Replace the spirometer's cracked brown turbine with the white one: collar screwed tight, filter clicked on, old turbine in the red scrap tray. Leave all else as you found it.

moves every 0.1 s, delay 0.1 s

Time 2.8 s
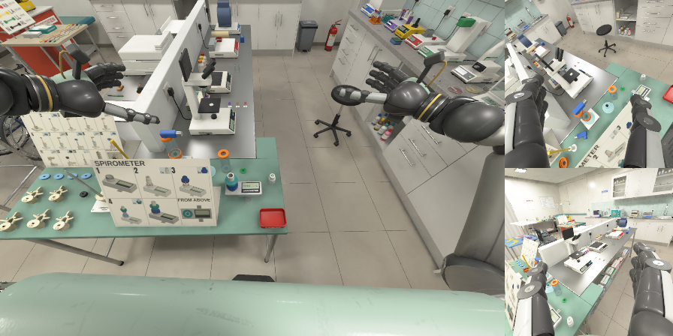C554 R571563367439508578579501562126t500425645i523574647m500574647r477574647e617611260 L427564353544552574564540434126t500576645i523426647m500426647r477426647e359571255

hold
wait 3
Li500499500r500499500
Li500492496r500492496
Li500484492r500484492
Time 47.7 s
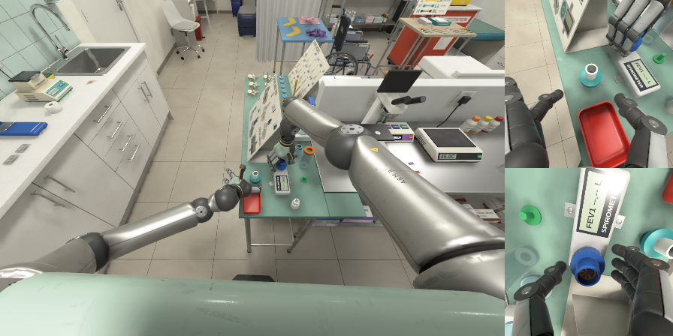C554 R536672383499600499403499477070t500456645i523542646m500543647r477543646e554574318 L497667355529567568592500460079t500549645i523398630m500453647r477398630e401619273

hold
hold
Rt500501500i500498501m500498500r500498501
Rt500505500i500494501m500495500r500494501
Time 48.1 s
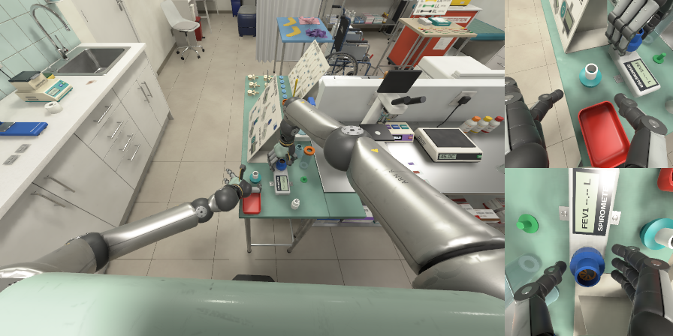C554 R536673383499600499401499485070t500456645i523542646m500543647r477543646e554574318 L497667355530567568592500460079t500549645i523398630m500453647r477398630e401619273

Rt500508500i500491500m500492500r500491500
Rt500511500i500489500m500489500r500489500
Rt500512500i500489500m500488500r500489500
Rt500512500i500488500m500488500r500488500
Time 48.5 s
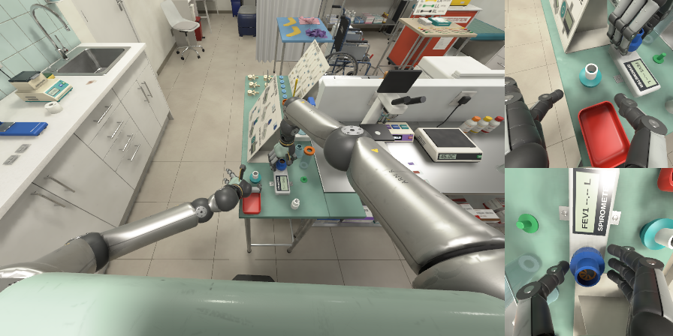C554 R536673383499600499401499484057t500462645i523535647m500536647r477535647e554574318 L497667355529567568592500460079t500549645i523398630m500453647r477398630e401619273

Rt500500499i500495500m500495500r500495500
Ri500495500m500500499r500495500
Rt500510498i500498499m500495499r500498499
Rt500520495i500494498m500491498r500494498
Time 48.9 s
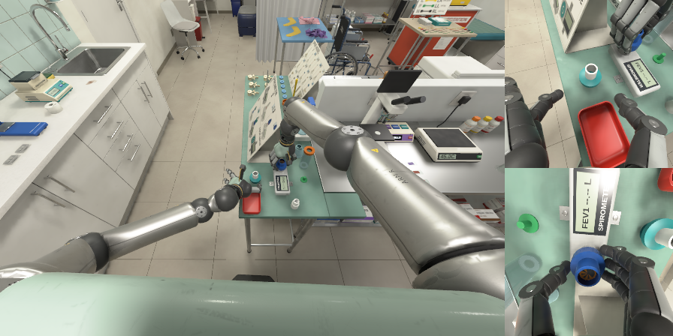C554 R536673383499600499401499484048t500464645i523525647m500531647r477526647e554574318 L497667355529567568592500460079t500549645i523398630m500453647r477398630e400619273

R501498496500497500500t500526493i500491497m500488497r500491497
R500498496500484500500m500487497
R499498496501470500500i500492498m500484497r500493498
R499497496501459500500
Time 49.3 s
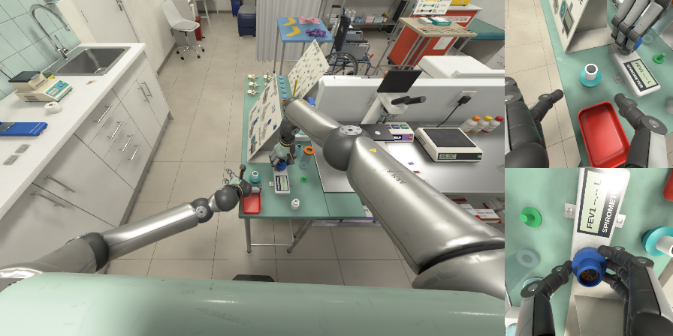C554 R536673383499600498405499469045t500469645i523522646m500531647r477522646e553574318 L497667355529567568592500460079t500549645i523398630m500453647r477398630e400619273

R499497496500452500500
R499498496500449500500m500484496
R499497495501449500500
R500497495501448500500
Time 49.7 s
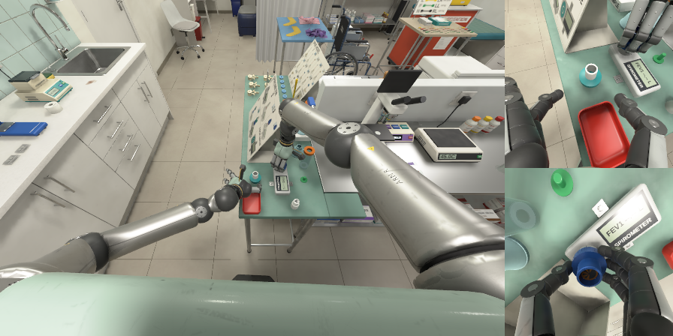C554 R536673383500600498447499415045t500468645i523522646m500531647r477522646e554572318 L497667355529567568592500460079t500549645i523398630m500453647r477398630e401619273

R500498495501449500500
R500497495501449500500
R500497495500449500500
R500496496500448500500
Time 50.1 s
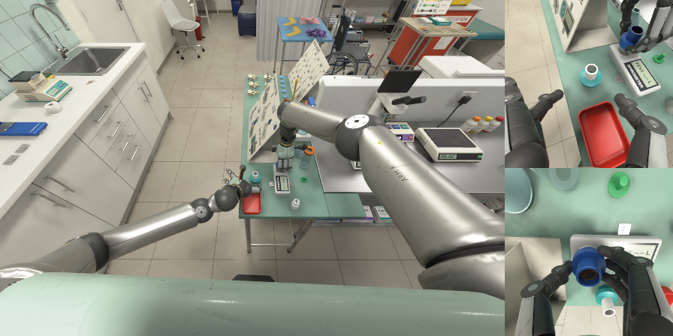C554 R536673383501600499519499402045t500468645i523522646m500531647r477521645e558567319 L497667355529567568592500460079t500549645i523398630m500453647r477398630e400619273

R501496496500448500500e499492501
R501498496501449500500e502499501
R501498497501450501500e502501501
R501499497500455500500
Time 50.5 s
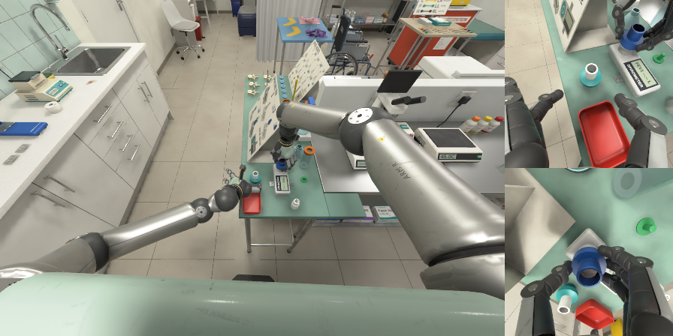C554 R536672383502600501582499442045t500468645i523522646m500531647r477521645e559564320 L497667355529567568592500460079t500549645i523398630m500453647r477398630e401619273

R501498497500463500500e498500500
R501498497500478500500
R501499497500492500500
hold
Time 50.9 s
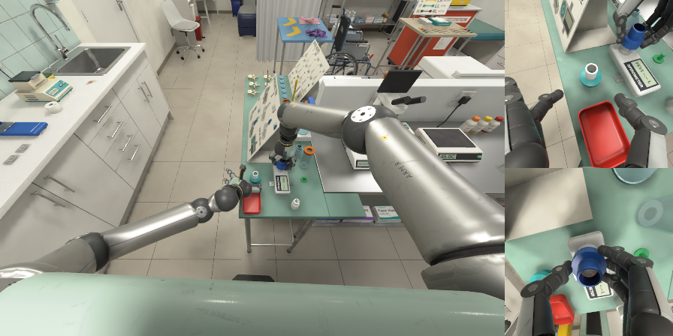C554 R537671383502600501599499483045t500469645i523522646m500531647r477521645e561563320 L497667355529567568592500460079t500549645i523398630m500453647r477398630e401619273

hold
R501492497500500500500 Lt500497500m500503500
R501484497500499500500 Lt500493500m500507500
R502476498 Lt500490500m500510500
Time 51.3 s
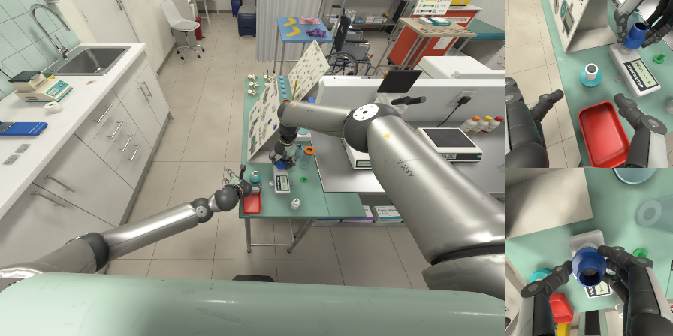C554 R536669383502600501599498484045t500469645i523522646m500531647r477521645e561562320 L497667355529567568592500460077t500548645i523398630m500454647r477398630e401619273

R503473496500502500500 Lt500490500m500511500
R509477493501507501500 Lt500492500m500505500
R515485489503512502500 Lt500496500m500505500
R521491486505516503500 Lt500496500
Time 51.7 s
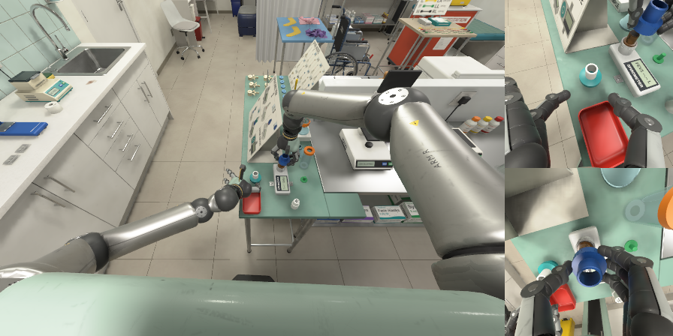C554 R538661382501600502598499480045t500469645i523522646m500531647r477521645e569554321 L497667355530567568592500460058t500539645i523398630m500464647r477398630e401619273

R522496485505517503500 L502499499t500495499m500510498
R522499485505518503500 L507498501500499500500t500499500m500501500
R521500485505518503500 L513496505t500497500m500505500
R521499487505518503500 L522494510500498500500t500500501m500497501
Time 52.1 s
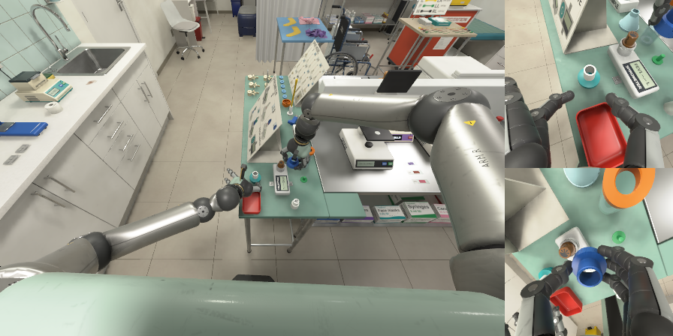C554 R548659375498599510588506453045t500469645i523522646m500531647r477521645e588552317 L499667356529567568592500461049t500535645i523398630m500469646r477398630e401619274

R522499489505518503500 L530493513500497500500
R523500490505518504500 L539492517500496500500e541506523
R524501492505518504500 L545490520500496500500e548502526
R523500494505518503500 L548490521500496500500e552499525
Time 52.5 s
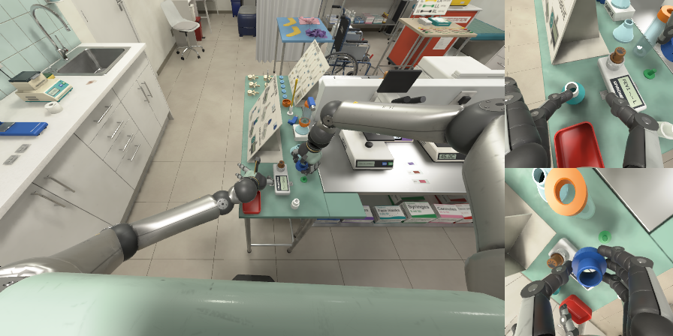C554 R557659371497598519572515432045t500469645i523522646m500531647r477521645e603553310 L513664363526567569594500465050t500535645i523398630m500467647r477398630e414622281

R523499496505518503500 L545492522500496500500e552497522
R523500497505517503500 L535499523500497500500
R523499498505518503500 L526507523500498500500
R522499500505518502500 L516513521
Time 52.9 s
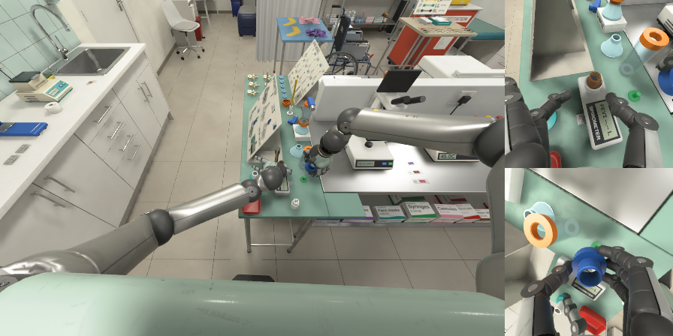C554 R567659370499596527551524417045t500469645i523522646m500531647r477521645e612554303 L530663374522568570595500470050t500535645i523398630m500467647r477398630e435621290

R522499501505518502500 L508515519
R522500502505517503500 L503514515
R521499502505516503500 L502509510
R518499502504514502500 L501504504501500500500
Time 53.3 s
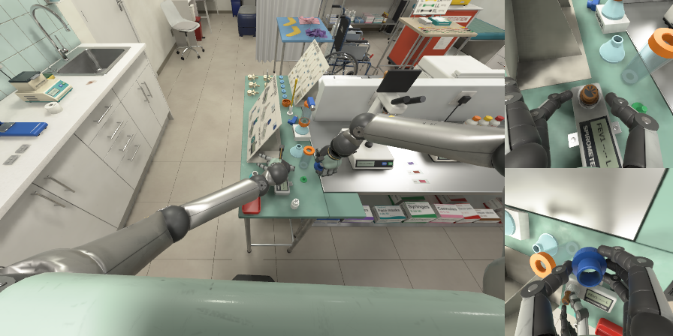C554 R576659371502594533529531409045t500469645i523522646m500531647r477521645e619556297 L534669381522568570596500471050t500535645i523398630m500467647r477398630e445619292

R515499501504511502500
R510499501503508501500
R506499500502506500500
R502499500501503500500 L498499499
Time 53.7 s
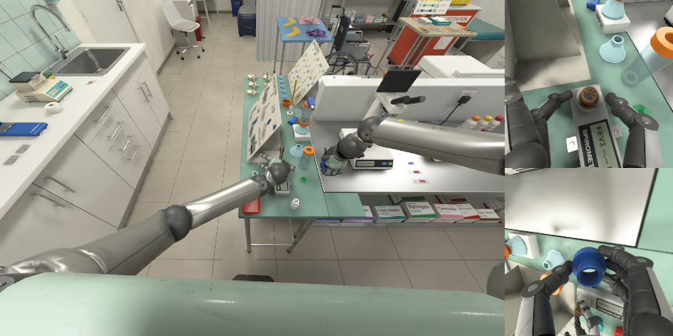C554 R583659372506592538511537408045t500469645i523522646m500531647r477521645e622558294 L534670382522567571596500471050t500535645i523398630m500467647r477398630e446619292

hold
hold
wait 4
R498499500 L498498500
R498499501t500522494i500491497
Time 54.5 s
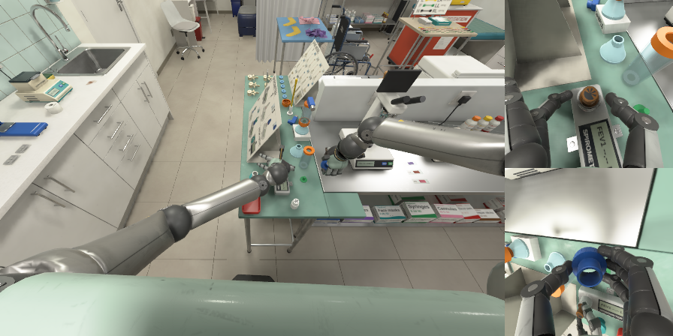C554 R584660372507592538509537408045t500469645i523522646m500531647r477521645e622558293 L534670382522567571596500471050t500535645i523398630m500467647r477398630e446619292

R498499500
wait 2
Lt500499500m500501500
Lt500495500m500505500
Lt500492500m500508500
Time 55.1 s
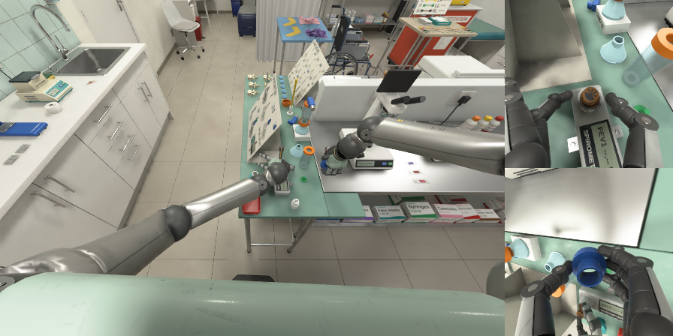C554 R584660373507592538509537408045t500469645i523522646m500531647r477521645e622558294 L534670383522567571596500471050t500535645i523398630m500467647r477398630e446619292

Lt500489500m500510500
Lt500488500m500511500
Lt500487500m500512500
Lt500496499m500505499
